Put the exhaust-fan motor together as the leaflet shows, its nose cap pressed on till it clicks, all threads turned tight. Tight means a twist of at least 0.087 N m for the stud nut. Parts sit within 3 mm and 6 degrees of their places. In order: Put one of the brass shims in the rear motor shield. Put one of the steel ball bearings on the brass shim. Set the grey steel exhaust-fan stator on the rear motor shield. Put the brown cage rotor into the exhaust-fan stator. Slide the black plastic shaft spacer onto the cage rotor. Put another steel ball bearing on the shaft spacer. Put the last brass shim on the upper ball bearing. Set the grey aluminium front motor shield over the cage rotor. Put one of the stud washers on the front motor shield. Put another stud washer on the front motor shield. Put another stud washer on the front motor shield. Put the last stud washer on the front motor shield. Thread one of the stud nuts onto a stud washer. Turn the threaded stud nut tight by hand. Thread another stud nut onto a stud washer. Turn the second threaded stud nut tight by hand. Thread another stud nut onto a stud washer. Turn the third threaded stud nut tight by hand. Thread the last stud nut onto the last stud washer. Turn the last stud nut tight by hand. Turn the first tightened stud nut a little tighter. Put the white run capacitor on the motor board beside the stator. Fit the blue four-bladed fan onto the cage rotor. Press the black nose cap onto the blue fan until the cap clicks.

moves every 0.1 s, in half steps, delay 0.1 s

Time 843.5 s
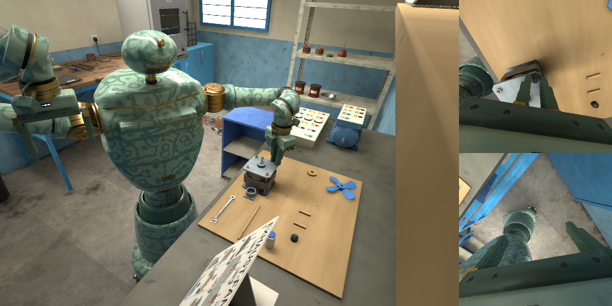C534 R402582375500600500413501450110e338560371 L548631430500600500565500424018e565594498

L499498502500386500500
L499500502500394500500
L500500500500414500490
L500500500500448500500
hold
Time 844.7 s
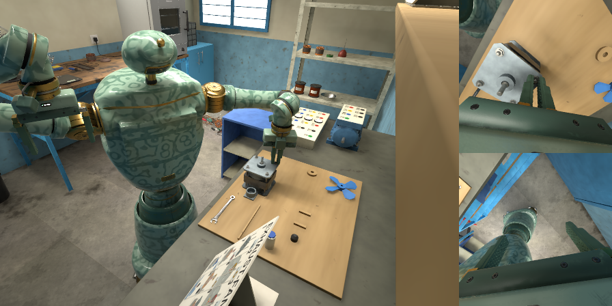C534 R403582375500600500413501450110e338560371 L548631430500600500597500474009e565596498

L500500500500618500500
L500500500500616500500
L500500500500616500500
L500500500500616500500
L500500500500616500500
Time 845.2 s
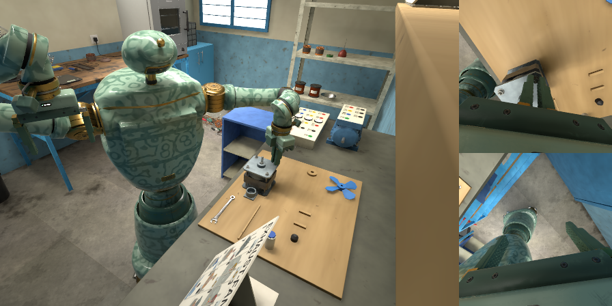C534 R402582375500600500413501450110e338560371 L548631430500600500508500400009e565593498

L500500500500616500500
L500500500498616499500
L500500500498616499500e499486504
L500500500500616500500
L500500500500616500500
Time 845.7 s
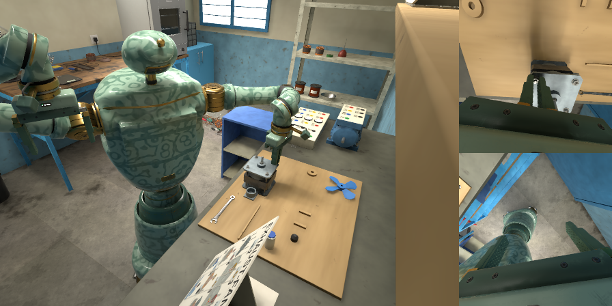C534 R402582375500600500413501450110e338560371 L548631430500600500420500439009e565590499

L500500500500616500500
L500500500500618500500
L500500500500616500500
L500500500500616500500
L500500500500616500500
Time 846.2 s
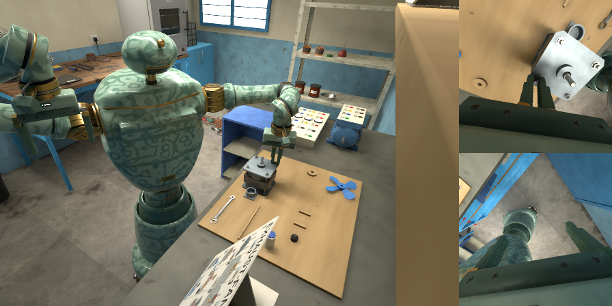C534 R402582375500600500413501450110e338560371 L548631430500600500411500545009e565588499

L500500500500616500500
L500500500500616500500
L500500500500616500500
L500500500502614501500
L500500500500604500500e499488502
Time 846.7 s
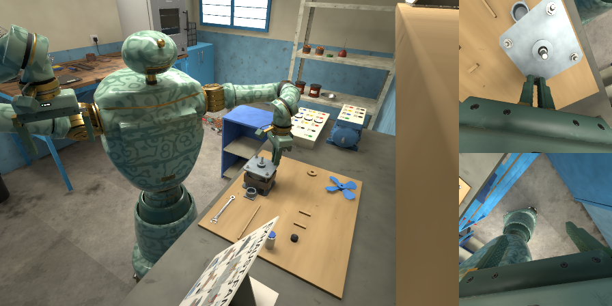C534 R402582375500600500413501450110e338560371 L548631430500600499500501600009e564587500

L500500500500588500508
L500500500501552498500
L499498502501518498500
L499498502500502500500
hold
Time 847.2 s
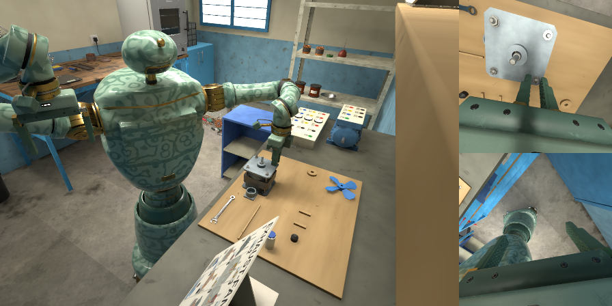C534 R402582374500600500413501450110e338560371 L548631430500600500551500586017e564585500

hold
hold
L500500500500450500500
L500500500500402500500
L499498502500384500500
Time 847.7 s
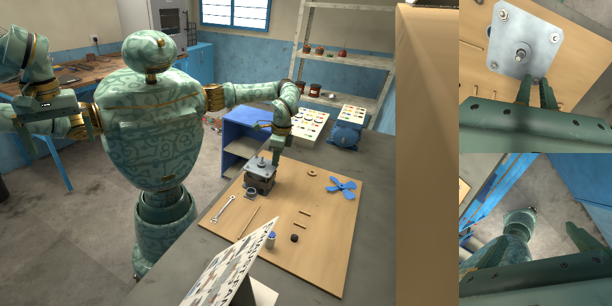C534 R402582375500600500413501450110e338560371 L548631430500600500516500599017e564586499

L499498502498384499500
L500500500498384499500
L500500500500384500500
L500500500500382500500
L499500502498382499500e500502503
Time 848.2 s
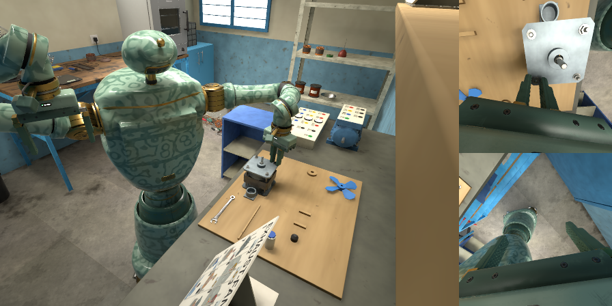C534 R403582375500600500413501450110e338560371 L548631430500600500418500558017e565588499

L499498502498384499500
L500498500500386500500
L500500500500386500500
L499500502498384499500
L499500502498382499500
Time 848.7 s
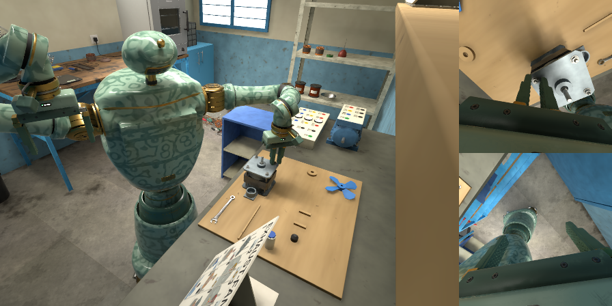C534 R403582375500600500413501450110e338560371 L548631430500600500412500453017e565590499

L500500500500384500500
L500498500500386500500
L499498502500384500500
L499500502500384500500e500502500
L499500502500384500500
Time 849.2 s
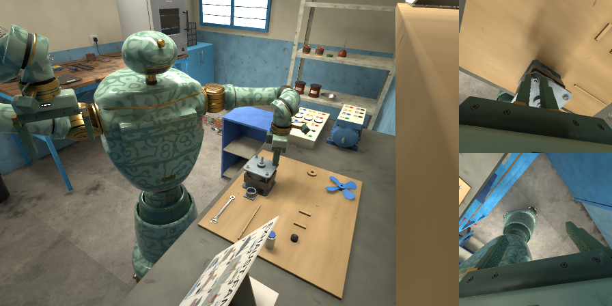C534 R403582375500600500413501450110e338560371 L548631430500600500504500400017e565592499

L500500500500384500500
L500500500500384500500
L500500500500384500500
L499500502500386500500
L499498502500396500500
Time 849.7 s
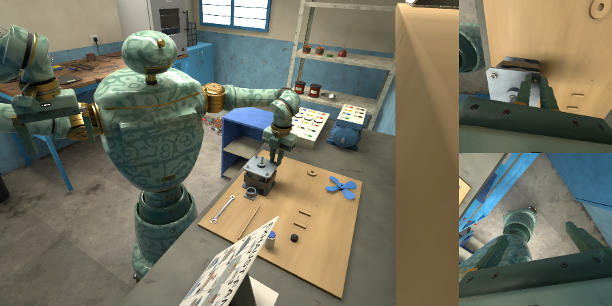C534 R402582375500600500413501450110e338560371 L548631430500600500591500458017e565595498

L499498502500412500483
L500500500500448500500
L500500500500482500500
hold
hold
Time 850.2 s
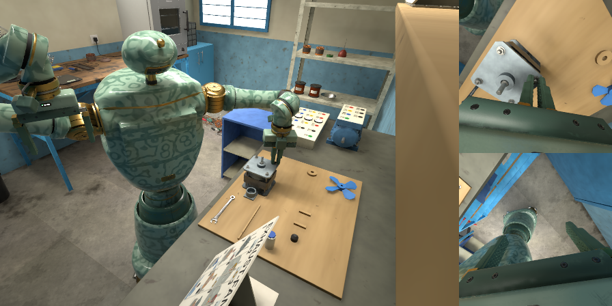C534 R402582375500600500413501450110e338560371 L548631430500600500600500500009e565596497

hold
L500500500500548500500
L500500500500596500500
L500500500500612500500
L500500500500612500500
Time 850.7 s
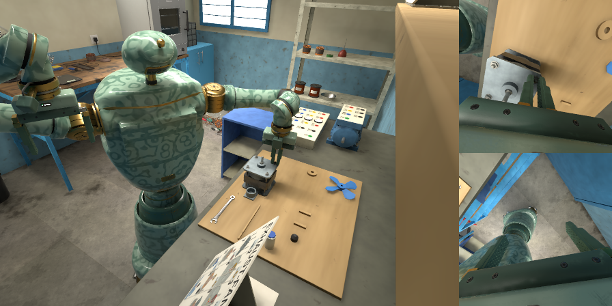C534 R402582375500600500413501450110e338560371 L548631430500600500583500445009e565595498

L500500500500612500500
L500500500500614500500
L500500500500614500500
L500500500500614500500
L500500500500612500500
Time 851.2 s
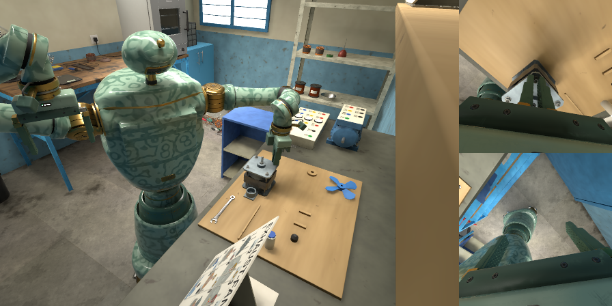C534 R402582375500600500413501450110e338560371 L548631430500600500479500402009e565592498

L500500500500614500500
L500500500500612500500
L500500500500612500500
L500500500500614500500
L500500500500612500500
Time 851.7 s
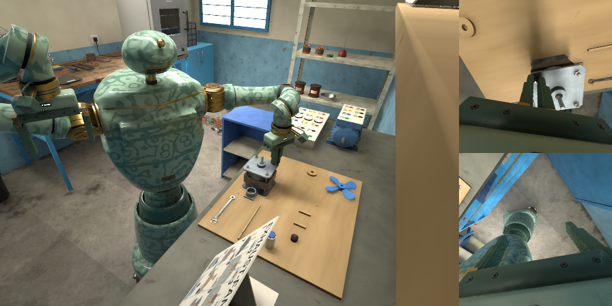C534 R402582375500600500413501450110e338560371 L548631430500600500408500462009e565590499

L500500500500596500500
L500500500500578500500e499486504
L500500500500562500500
L500500500500550500500
L500500500500546500500
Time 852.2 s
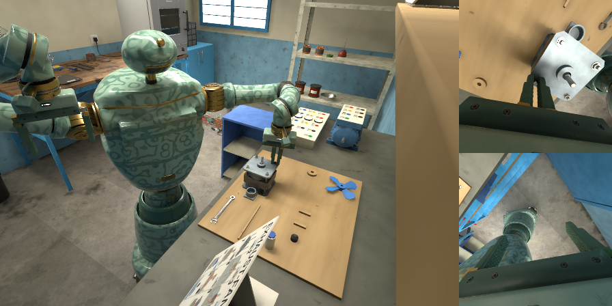C534 R402582375500600500413501450110e338560371 L548631430500600500405500532009e565588499

L500500500500544500500
L500500500500544500500
L500500500500544500500
L500500500500544500500
L500500500500544500500
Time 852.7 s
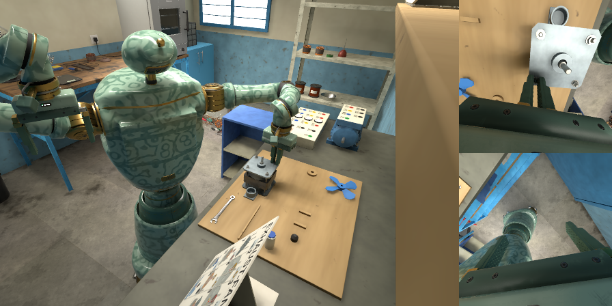C534 R402582375500600500413501450110e338560371 L548631430500600500427500568009e564587499

L500500500500544500500
L500500500500544500500
L500500500500544500500
L500500500500544500500
L500500500500544500500
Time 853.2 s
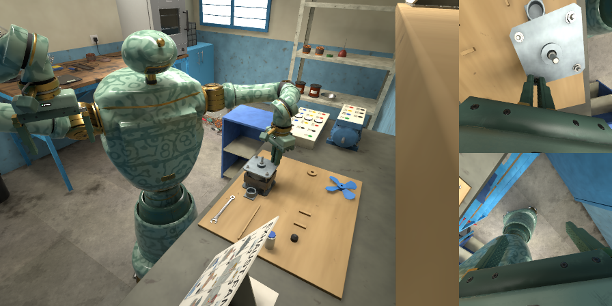C534 R402582375500600500413501450110e338560371 L548631430500600500461500592009e564587500

L500500500500542500500
L500500500500532500500
L500500500500522500500
L500500500500516500500
L500500500500514500500
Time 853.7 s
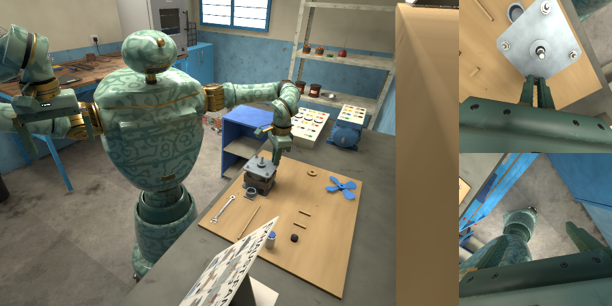C534 R402582375500600500413501450110e338560371 L548631430500600500487500599009e564586500

L500500500500496500500
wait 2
L500500500500498500500
hold
L500500500500500500510
L500500500500500500508
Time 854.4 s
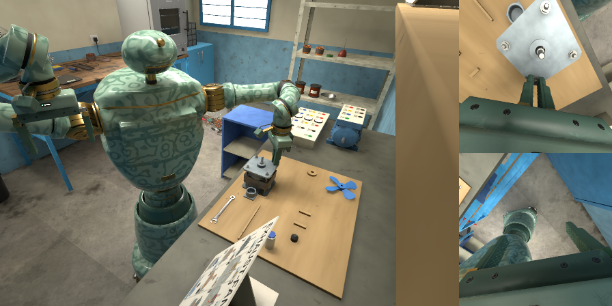C534 R402582375500600500413501450110e338560371 L548631430500600500485500599009e564587500

hold
hold
hold
L499498502
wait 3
L500470500500498500500
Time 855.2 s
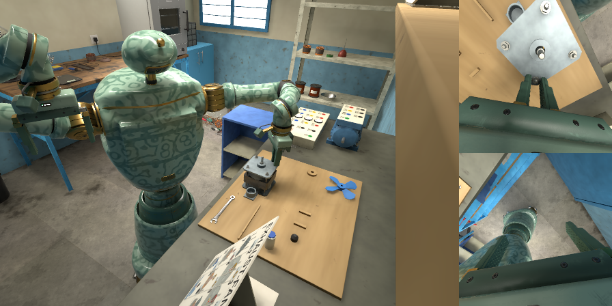C534 R402582375500600500413501450110e338560371 L548631430500600500485500599017e564587500

L497442498500492500500
L489450484500468500500
L481472470500442500500
L478490460500428500500
L476500459500422500500
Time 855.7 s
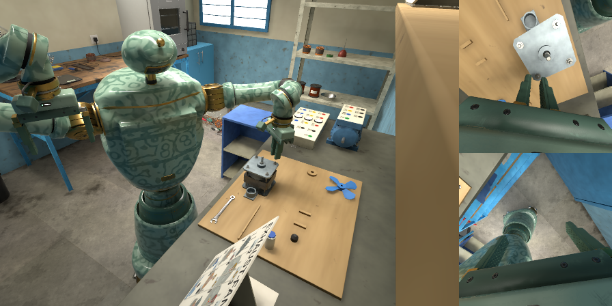C534 R402582375500600500413500450110e338560371 L545621426500600500455500590017e565583491

L474502459498420499500
L474504459498422499500
L479514466500434500500
L484522475500450500500
L491516488498472499500
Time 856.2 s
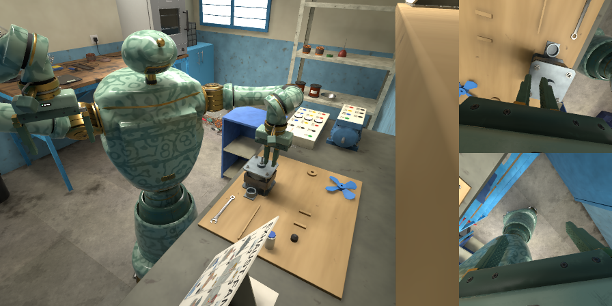C534 R402582374500600500413500450110e338560371 L539624415500600501409500541017e565586479

hold
hold
hold
L500512500499492502500
L500524500499486502500
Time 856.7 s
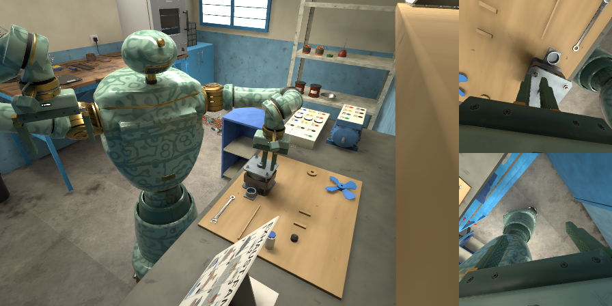C534 R402582375500600500413501450110e338560371 L538625414500600500405500533017e565588479

L499522502500490500500
L499516502
L500510500
L500506500
L500504500
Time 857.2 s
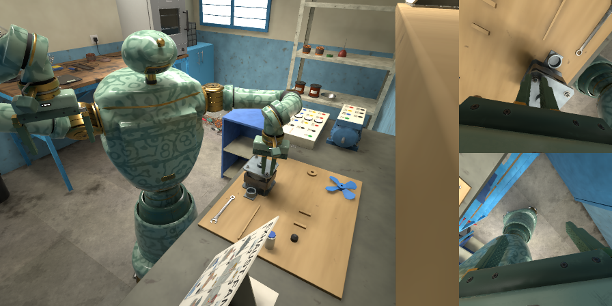C534 R402582375500600500413501450110e338560371 L538630414500600500404500527017e565590479

L499502502
hold
hold
L500498500500500500483
hold
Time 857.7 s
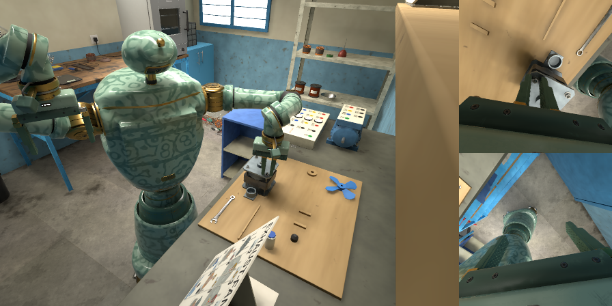C534 R402582375500600500413501450110e338560371 L538631414500600500404500527015e565590479

hold
hold
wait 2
L499498502500518500500
L499498502500538500500
L500498500500544500500
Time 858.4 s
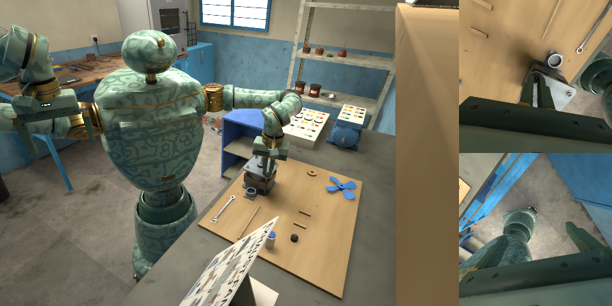C534 R403582374500600500413500450110e338560371 L538631414500600500408500540009e565589479

L500498500500544500500
L500498500500544500500
L499498502500544500500
L500498500500544500500
L500498500500542500500
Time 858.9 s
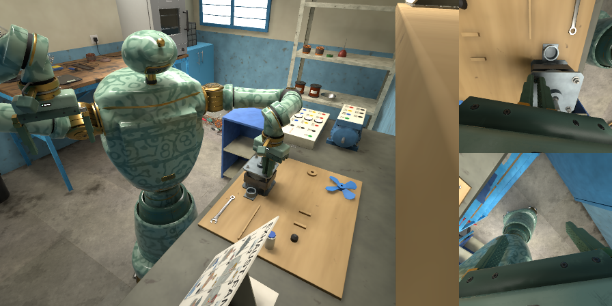C534 R402582375500600500413501450110e338560371 L538631414500600500433500574009e565588480

L500498500500544500500
L500498500500544500500
L500498500500544500500
L500498500500544500500
L500498500500544500500
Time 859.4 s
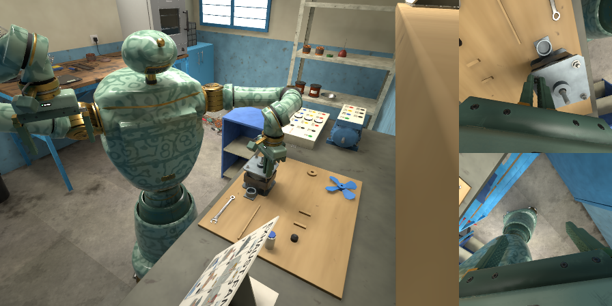C534 R402582375500600500413501450110e338560371 L538631414500600500469500595009e565586480

L500498500500544500500
L500498500500544500500
L500498500500542500500
L500498500500532500500
L500498500500520500500
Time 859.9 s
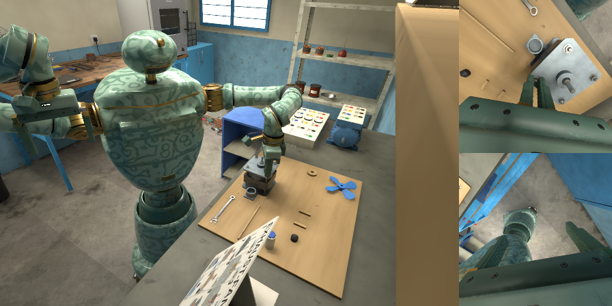C534 R402582375500600500413501450110e338560371 L538631414500600500507500600009e565585480

L500498500500516500500
L500500500500496500500
hold
hold
hold
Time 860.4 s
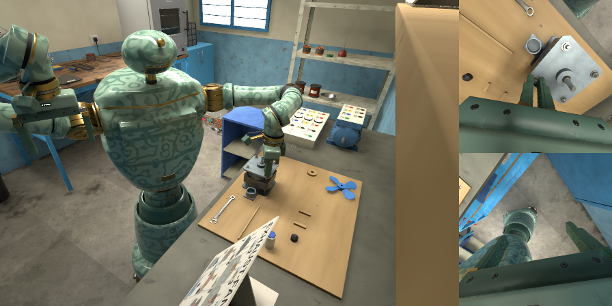C534 R402582375500600500413501450110e338560371 L538631414500600500508500600009e565584480

hold
L500500500500500500510
L500500500500500500508
hold
L499498502
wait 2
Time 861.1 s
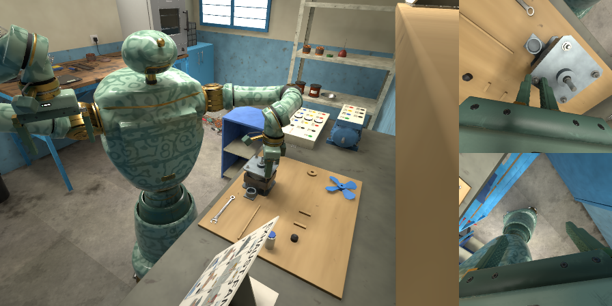C534 R402582375500600500413501450110e338560371 L538631414500600500508500600017e565584480

hold
L500466497500498500500
L499438489500492500500
L496458454500466500500
L495496415500438500523
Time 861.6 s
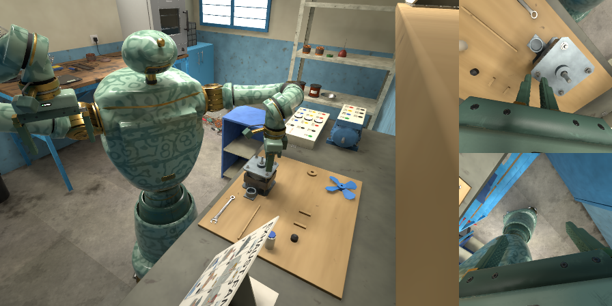C534 R402582375500600500413500450110e338560371 L538623409500600500496500600017e564581475

L494520391501422498500
L491526384498416499500
L489528380497412498500
L491528381498412499500
L492530380498414499500
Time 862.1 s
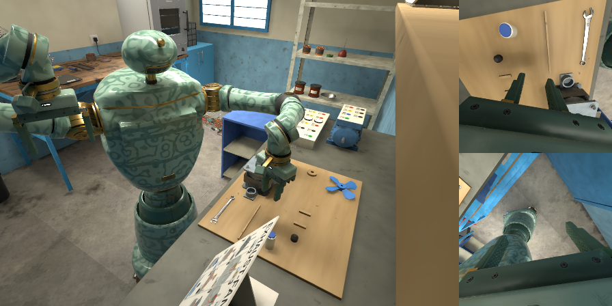C534 R402582375500600500413500450110e338560371 L536629378499600501427499568040e553584447

L493532385497418498500
L493536418497440498500
L494538455497466498500
L499528482497484498500
hold
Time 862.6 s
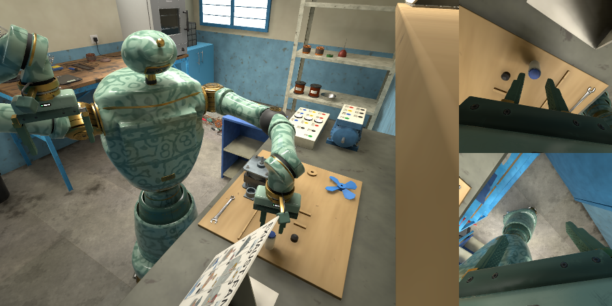C534 R403582375500600500413500450110e338560371 L535638359500600501403500526040e540590430

hold
hold
L500516500
L501530498
L500530500
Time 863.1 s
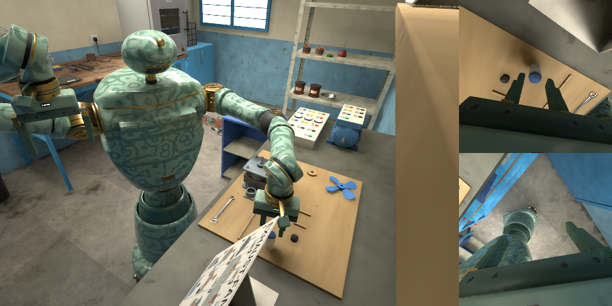C534 R402582375500600500413501450110e338560371 L535641359500600500404500526040e540592430

L498520499
L500512500
L499508502
hold
hold
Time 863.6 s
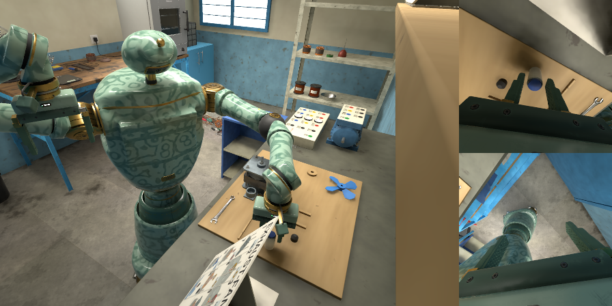C534 R402582374500600500413501450110e338560371 L535645358500600500404500526040e540594430

L500498500500500500482
hold
hold
hold
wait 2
L498474516500502500500e513496513
